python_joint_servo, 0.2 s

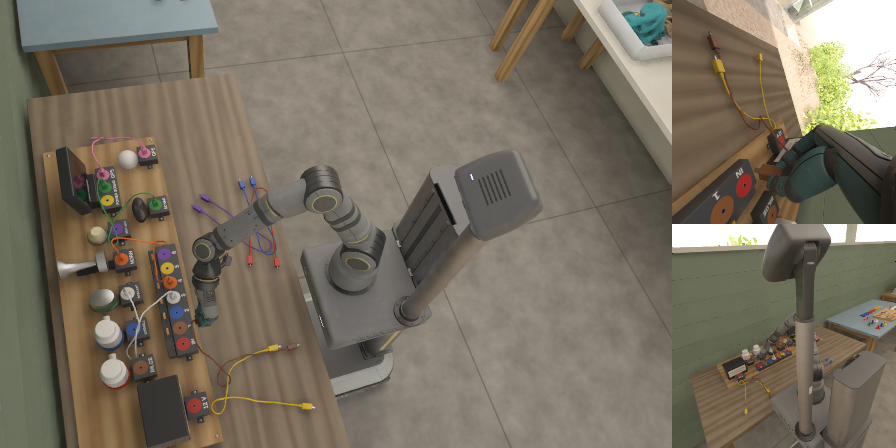R joints 35 27 28 109 44 46 -147, 495 40 141, 42 5 -91, -12 99 0, 3, tips 13 28 104, 13 49 105, 6 38 53. Torso joints 579. Base. Camera 539 504 1556, -29 -40 -87, -93 31 17
arm.servo_j([0.615, 0.469, 0.491, 1.901, 0.769, 0.809, -2.569])
arm.gripper.move(0.003)
arm.move_thumb(0.013, 0.028, 0.104)
arm.move_index(0.013, 0.049, 0.105)
arm.move_middle(0.006, 0.038, 0.053)
torso.move(0.579)
base.move(0.000, 0.000, 0.000)

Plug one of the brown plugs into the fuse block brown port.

arm.servo_j([0.720, 0.608, 0.569, 1.924, 1.001, 0.582, -2.929])
arm.gripper.move(0.000)
arm.move_thumb(0.014, 0.044, 0.098)
arm.move_index(0.016, 0.033, 0.099)
arm.move_middle(0.005, 0.037, 0.053)
